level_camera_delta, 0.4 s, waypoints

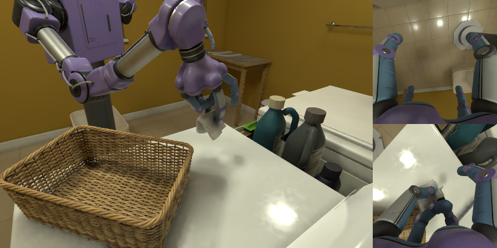R 80 270 549, 33 93 15, 53 -5 -84, 6, tips 0 -11 179, 84 0 179, 1 14 180, 26 0 114. L 57 201 1339, 0 100 0, -36 0 -93, 195, tips 0 110 179, 110 0 179, 0 -110 179, -110 0 179. Camera 427, 1 48 88, 100 -1 0

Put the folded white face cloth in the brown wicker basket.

R414443404499504498494t500506497i500500500m500491495r500500500 L500500500500500500500
